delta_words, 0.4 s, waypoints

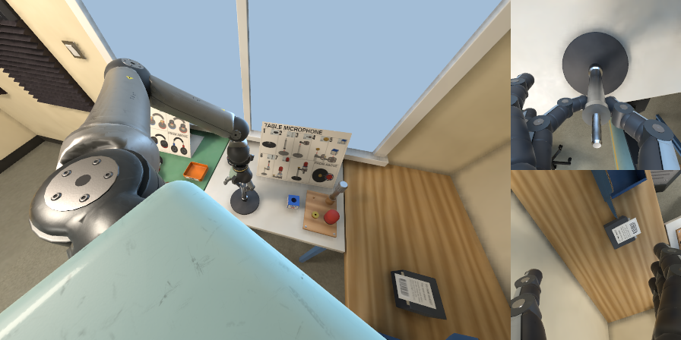R 638 339 -126, 0 100 0, -79 0 62, 126, tips 0 -75 145, 23 74 147, 0 74 147, -23 74 147. L -56 662 371, 0 100 -2, 85 -1 -53, 14, tips 0 17 143, 23 -77 145, 0 -15 145, -23 -81 144. Base. Head 38 55. Camera 812, 0 82 57, 100 0 0

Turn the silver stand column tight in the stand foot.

R right 0 tipaway 0 L left 1 up 1 away 1 cw 3 close 14t500473486i500500500m500540474r500500500 B500500500 E499500
